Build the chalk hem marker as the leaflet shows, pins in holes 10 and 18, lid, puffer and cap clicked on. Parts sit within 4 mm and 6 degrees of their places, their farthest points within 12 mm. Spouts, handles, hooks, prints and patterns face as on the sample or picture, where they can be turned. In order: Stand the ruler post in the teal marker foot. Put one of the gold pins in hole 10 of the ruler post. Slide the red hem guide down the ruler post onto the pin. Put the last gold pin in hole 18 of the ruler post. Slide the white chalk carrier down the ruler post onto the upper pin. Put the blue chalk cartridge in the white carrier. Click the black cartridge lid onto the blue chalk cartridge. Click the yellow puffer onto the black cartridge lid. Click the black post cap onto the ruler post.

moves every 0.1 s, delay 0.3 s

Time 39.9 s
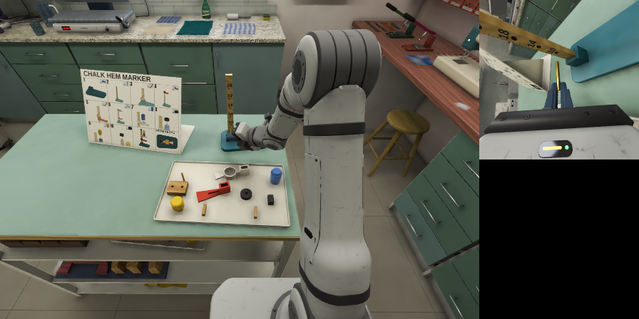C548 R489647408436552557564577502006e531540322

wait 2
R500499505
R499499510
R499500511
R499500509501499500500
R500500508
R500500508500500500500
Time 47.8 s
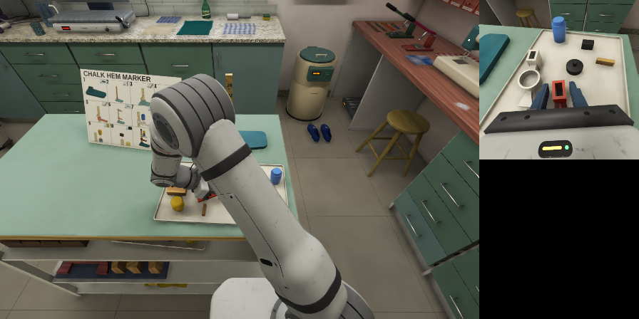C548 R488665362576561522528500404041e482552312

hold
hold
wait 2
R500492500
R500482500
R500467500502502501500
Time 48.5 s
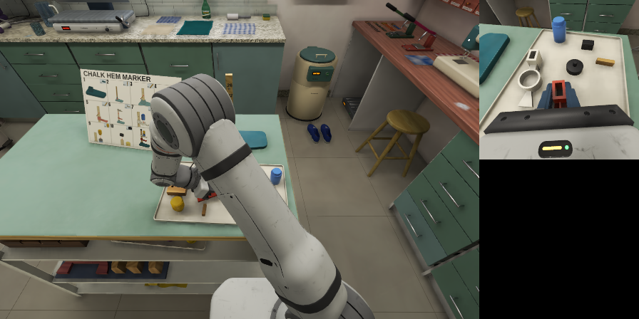C548 R488665362576561522528500404023e482552312

R501457502503505503500
R501459504505510506500
R501470506507514508500
R500481507508516508500
R500487507507517508500
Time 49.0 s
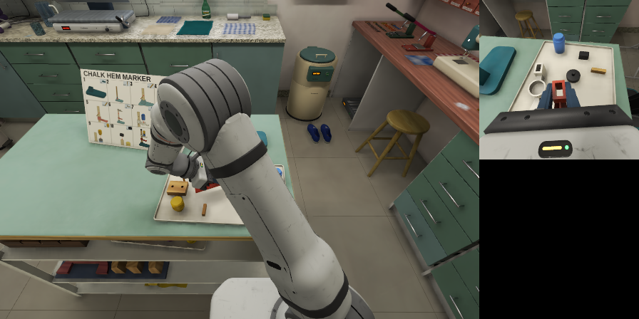C548 R488649363574564519521505402023e489543307

R500490506507517508500
R500491506507516508500
R500491507507516508500
R500491507507517508500
R500491507507517508500
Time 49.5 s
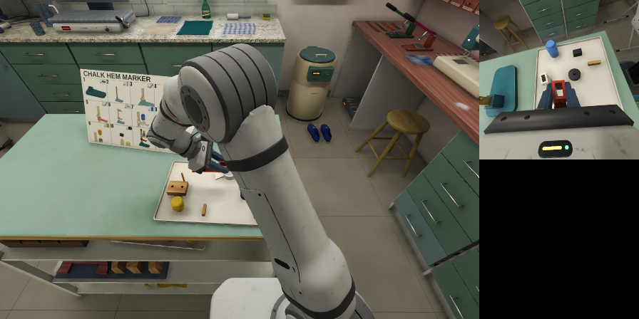C548 R488641366568573507490519402023e496540307

R499490507507517508500
R500490507506517508500
R500490507506517508500
R500490508506518507500
R499490508505518507500
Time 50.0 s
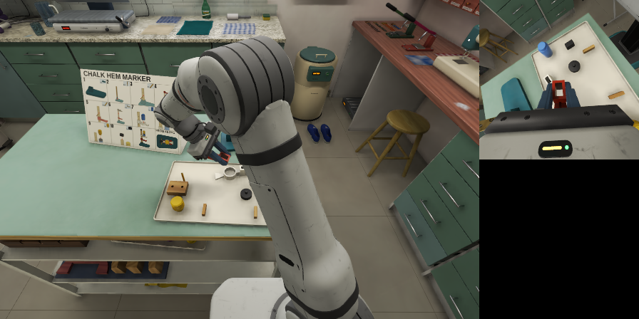C548 R488636370557582497457526413023e501538308

R499490508505518507500
R499489507505518507500
R500489507505518507500
R499489508504517507500
R499490509504518507500
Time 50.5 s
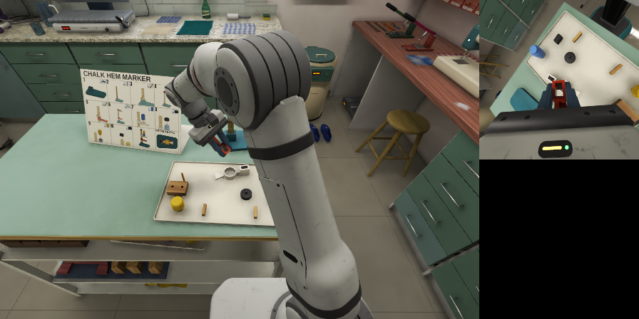C548 R487631374543589488429526435023e506537310

R499489509504518507500
R499489508503518507500
R499488508503518507500
R499488509502519507500
R499488509502519507500
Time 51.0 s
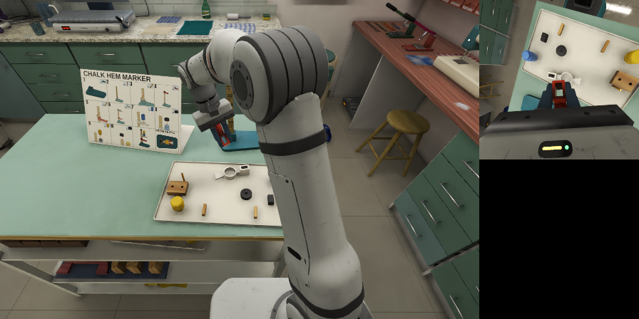C548 R487626379527595483409520463023e510536311

R499488509502518507500
R499488510502518507500
R499487510501519507500
R499488510500519508500
R498487510500518508500
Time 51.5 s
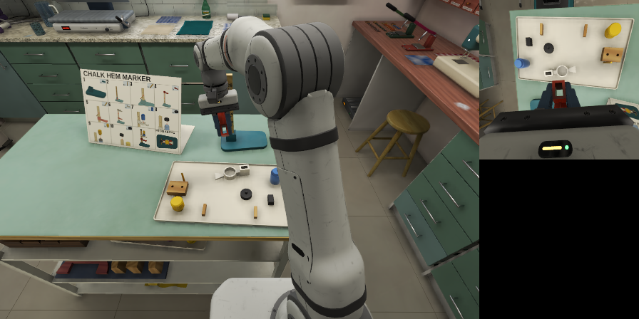C548 R486619383509598481400508496023e515535312

R499487510499518507500
R499486510499518507500
R499487510498518507500
R498486510498519508500
R498486511498519508500
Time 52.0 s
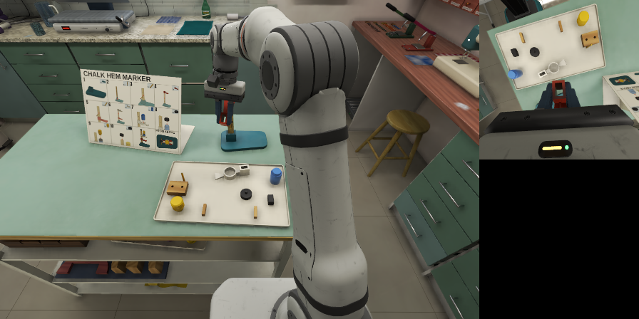C548 R486613389489597480405495529023e519536313

R499485511497518508500
R500485511496517508500
R499486511496517508500
R499485512496518508500
R498485511495518508500
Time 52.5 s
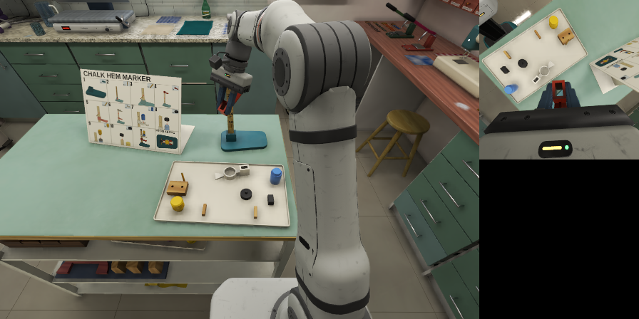C548 R485605394469593482421486559023e523536315

R499484512495517509500
R499485512494516509500
R500484512494516509500
R499484512493516509500
R499483512493516510500
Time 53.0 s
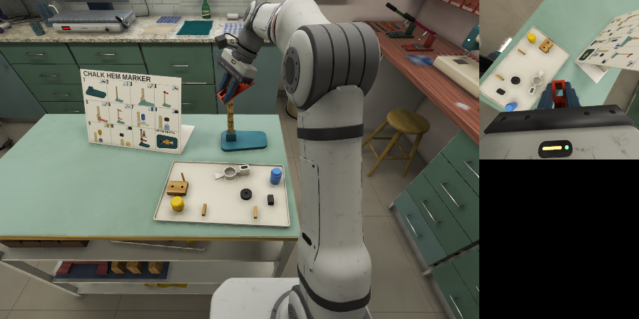C548 R484597401451586486445482582023e527537317

R499483513492516510500
R500483513491515510500
R500482513491514510500
R499482513491514511500
R499484511492512510500
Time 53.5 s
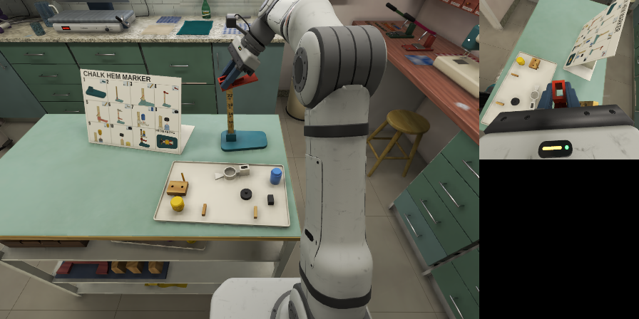C548 R484588407434574491474488596023e531538320

R500487509493510508500
R500490507495507506500
R500494504497504504500
R500497502
hold
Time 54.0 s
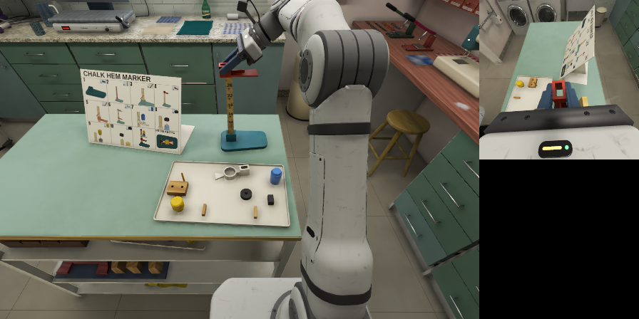C548 R484581413422562496494499600023e534540322

hold
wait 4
R501502505
R502504512
R503506518
R503507520500501500500
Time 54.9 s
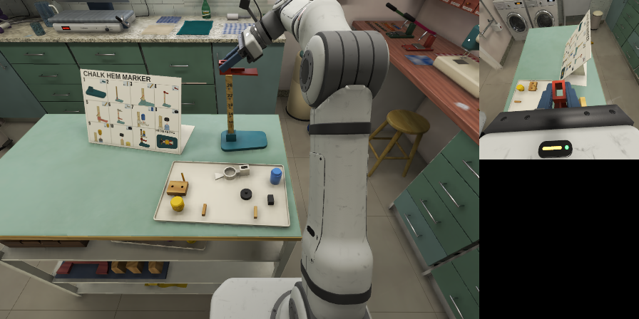C548 R484580413421561496495500600023e534541323

R502507519
R502507517
R502507515
R502506512
R501506507
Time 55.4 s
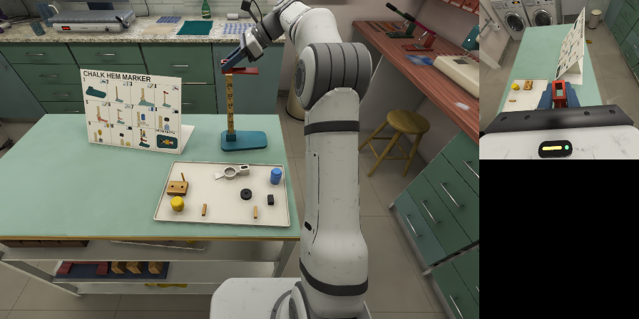C548 R485584423421561496496500600023e534549332

R500507502
R500507500
R500507500
R500508500
R500508500
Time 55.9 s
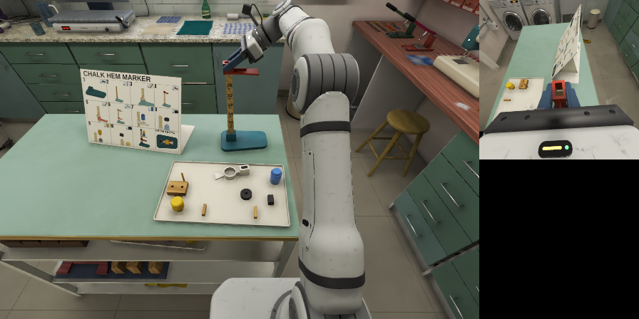C548 R486587427421561497496500600023e534553336

hold
R500501499500500499500
hold
hold
R500507500
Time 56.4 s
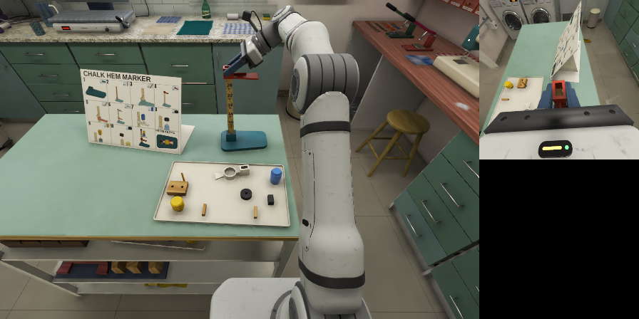C548 R486591427421561497496500600023e534553336

R500515500
R500526500
R500532500
R500537500
R500538500
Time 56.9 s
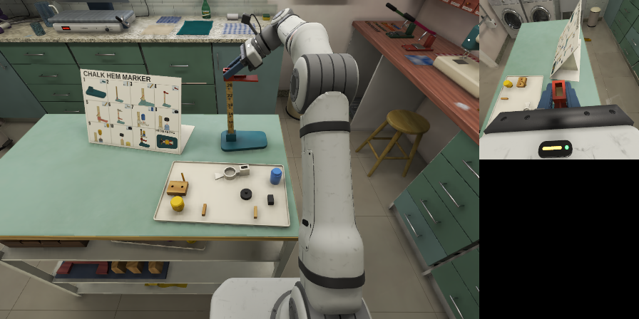C548 R486595427421561497496500600023e534553336

R500538500
R501537499500499500500
R501537499
R500537500
R500536500
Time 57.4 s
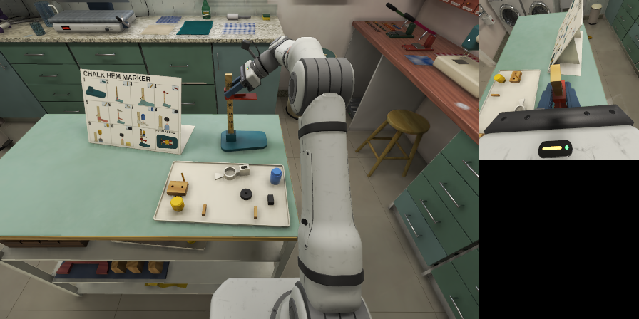C548 R486614427421561497496500600023e534557339

R500535500
R500530500
R500524500
R500515500501500500500
R500510500501500500515
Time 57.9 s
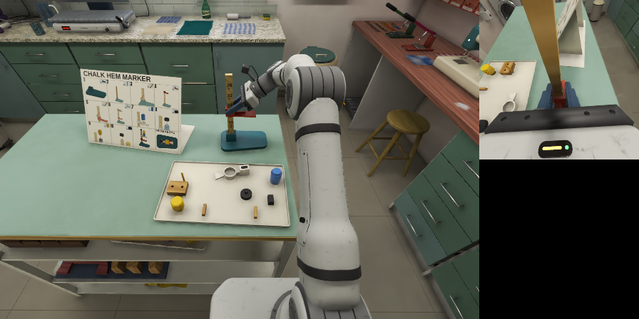C548 R486633427421561496495500600023e534563344

hold
R500501500
hold
hold
hold
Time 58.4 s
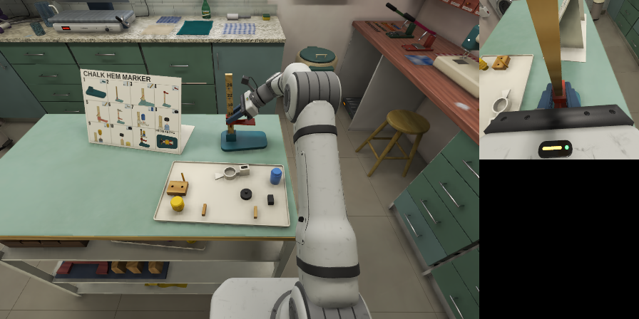C548 R486640427421561497495499600028e534565345

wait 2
R506497500
R513493500
R522488500
R528485498
R526484489500501502500
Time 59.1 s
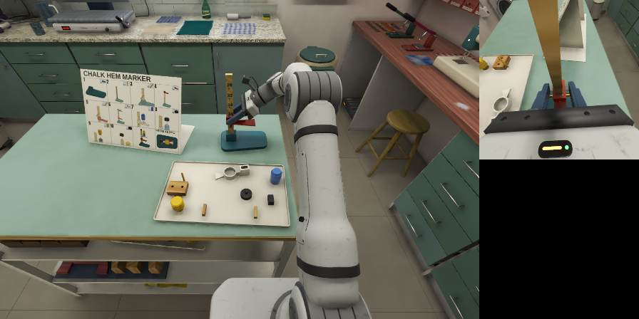C548 R488638427421561497495499600038e535564344

R520484478500502503500
R506488464500502504500
R492494456500502505494
R481500453500503506500
R476502453500503506500
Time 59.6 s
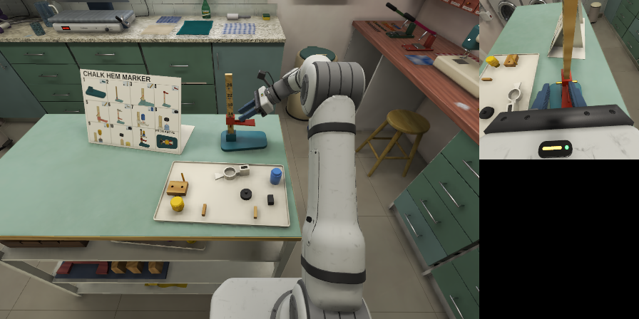C548 R498631419418558499498499600038e541555337

R472505455500503507500
R468508458500503507500
R465511461499503506500
R464513463499503506500
R462515466500503506500
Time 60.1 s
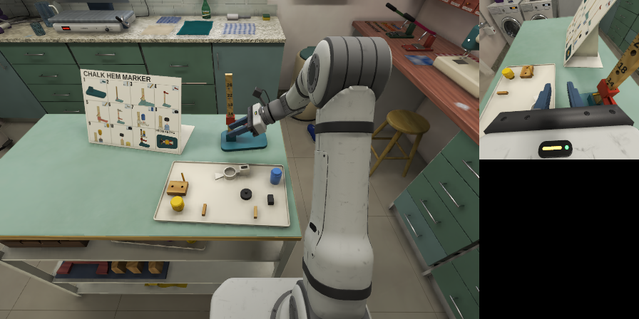C548 R485633396412548504504498600032e536542325

R461517468500503505500
R460517470500503505500
R461517472500503505500
R466516477500502505500
R472513482500502504500
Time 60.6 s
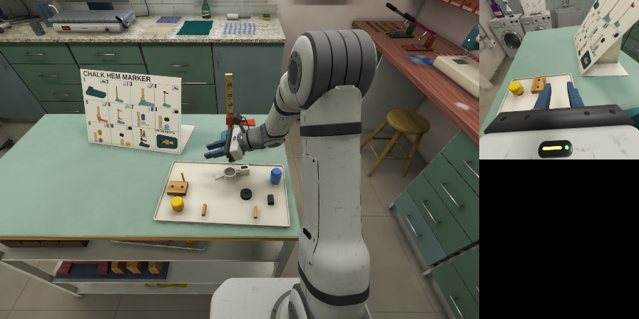C548 R465641378408539510510500599032e527540322

R480509487500501503500
R488505491
R495503496
hold
hold
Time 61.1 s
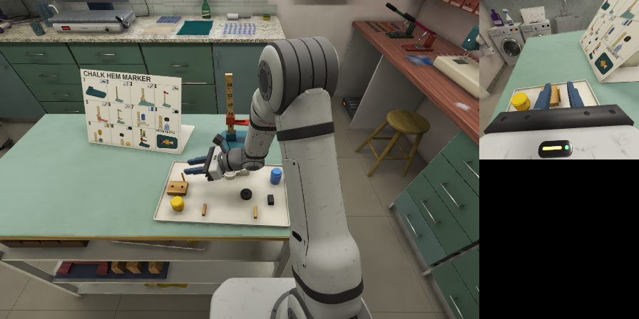C548 R452647370406533513513500599032e518543324

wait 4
R495505501500501500493
R491511502
R489516502
R490517501
R491514501
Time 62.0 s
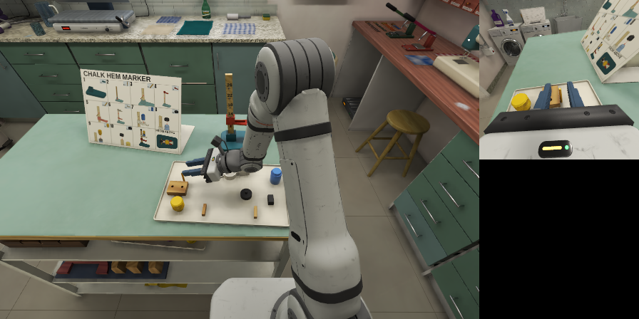C548 R450648370407533513514500599029e516545325

R493510501
R497505501
R500502500
hold
R500500499500500500475
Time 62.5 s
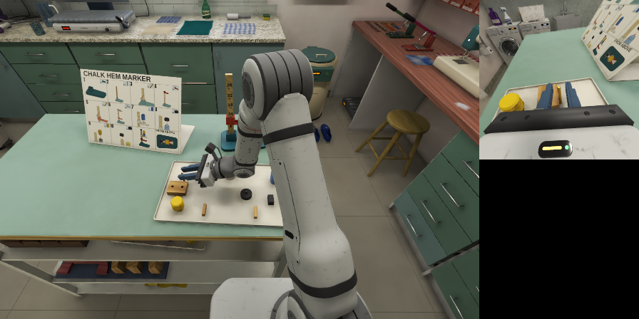C548 R446656371407533513514500599025e512550329

hold
hold
hold
hold
hold
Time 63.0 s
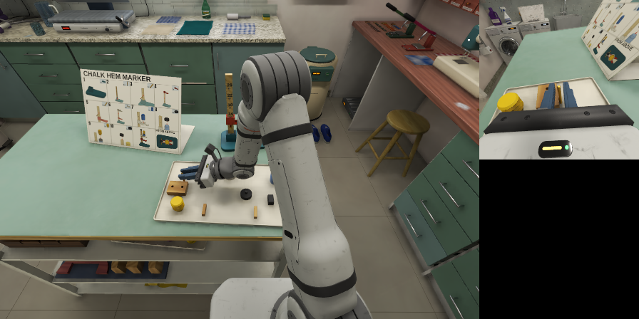C548 R446656370407533513514500599007e512550329

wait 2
R500492500
R500483501
R502468502502499499500
R505458504505498498500
R510462507510495496500
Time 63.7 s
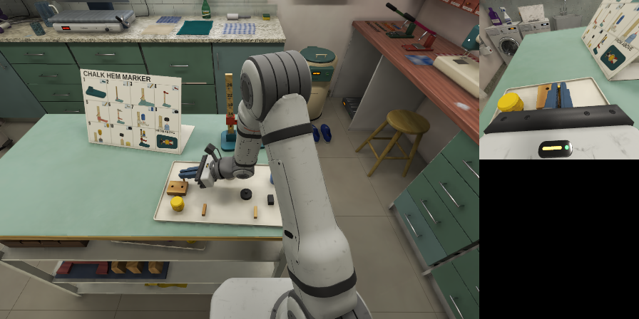C548 R446654370407533513514500599005e513548327

R514473511514493494500
R515485515516492493500
R516492515517492493500
R516495514517493493500
R517495515517493493500
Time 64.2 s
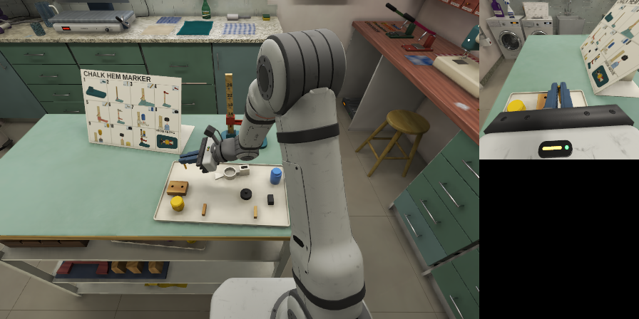C548 R451637374408538512506484598005e520538317

R517495514516492493500
R516495514516492493500
R516495515516493493500
R516495515517493493500
R517495515517493493500
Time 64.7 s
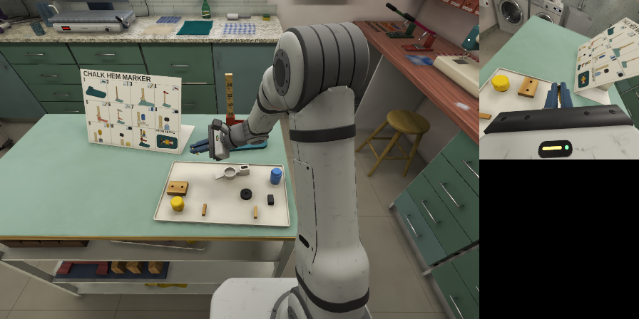C548 R459634382412545512489455589005e524536316

R517495515517492493500
R516495515516492493500
R516495514516493493500
R516495515517493493500
R517495515517493493500
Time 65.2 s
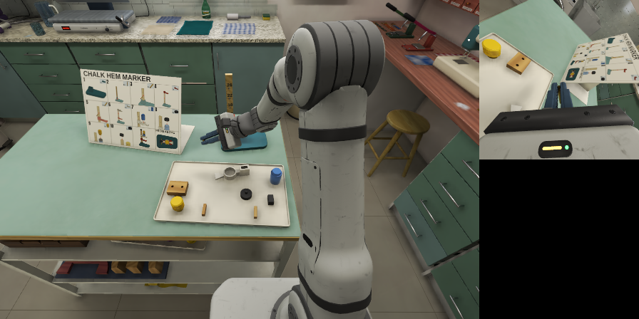C548 R468632390416552515471433569005e528535315

R517495515516493493500
R516495515516492493500
R516494515517492493500
R517494516517493493500
R517494515516493493500
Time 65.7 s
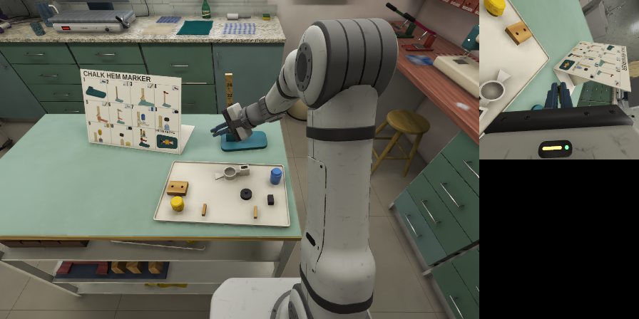C548 R476629397421557521454421542005e531535315

R516494515516493493500
R514495513515493494500
R511496511512495495500
R508497508508497496500
R505498505505498497500
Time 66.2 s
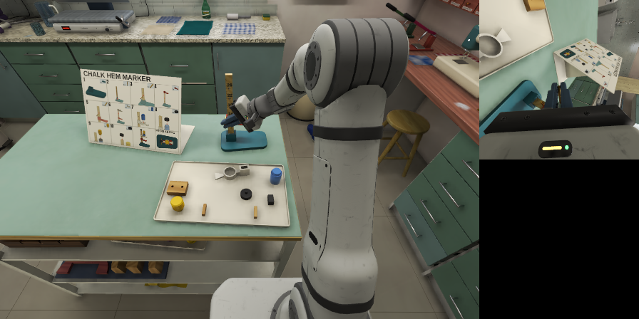C548 R485626405425560528441420511005e533535315

R503499502503499499500
hold
hold
hold
hold
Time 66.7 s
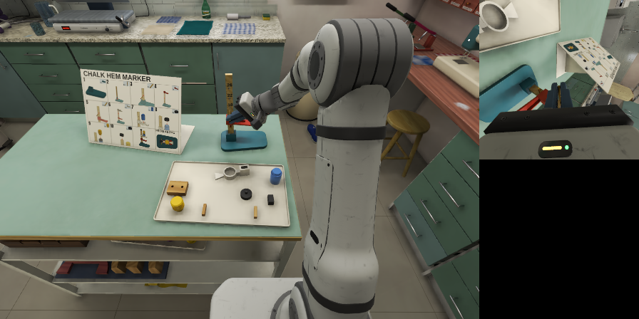C548 R488626408426560532437423499005e534535315

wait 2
R499500504500499500500
R499500509499499500500
R499501510
R500500509
R500499508
R500499508
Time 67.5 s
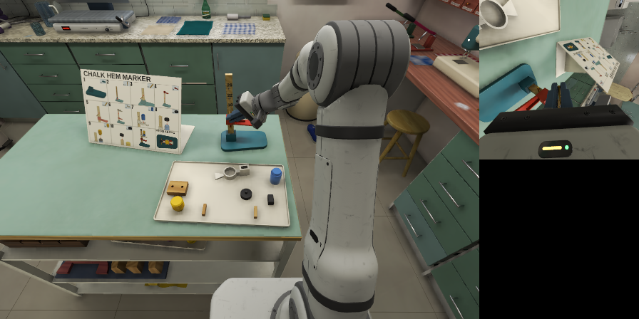C548 R488626411426560531437423499005e534536317

R500500508
R500500507
R500500504
hold
hold
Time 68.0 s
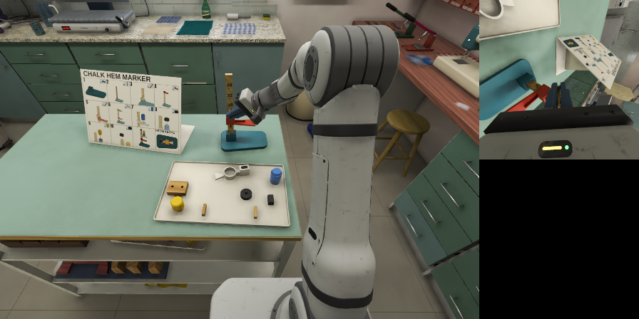C548 R488626415426560531437423499005e534538320

R500499504
R500499508
R500499512
R500499513
R501499511501500500500
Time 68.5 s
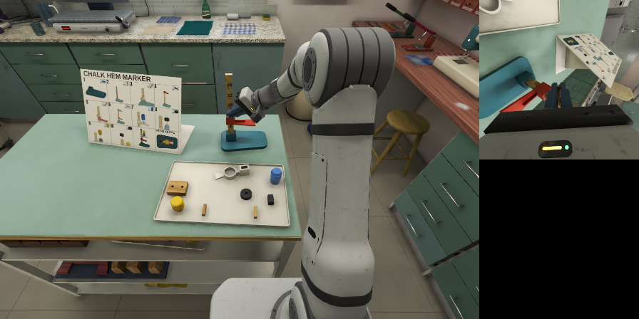C548 R488626417426560531437423499005e534539321

R501500509501500500516
R500499505
R500499502
hold
hold
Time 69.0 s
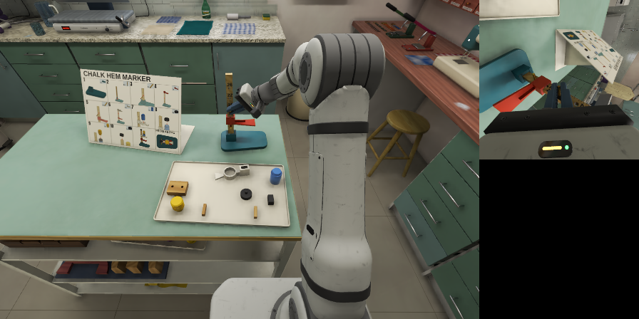C548 R488626422426560531437423498015e534542325

hold
R503497493
R507494486
R512491476500497498500
R514492470499494495500
R511498473499490491500
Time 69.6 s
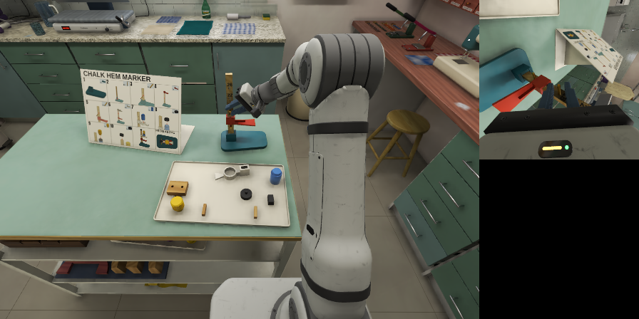C548 R489625421426560531437423498021e535540322

R506505479498487488500
R502510485498485487500
R501511488498485487500
R502511489498485487500
R501511489498485486500
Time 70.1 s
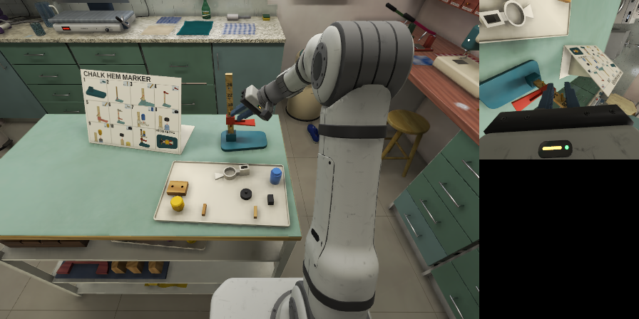C548 R494624408431570519427432489021e535536317

R501511490498485486500
R502511490498485487520
R502510490498485487500
R502511490499484487500
R501510489499484487500
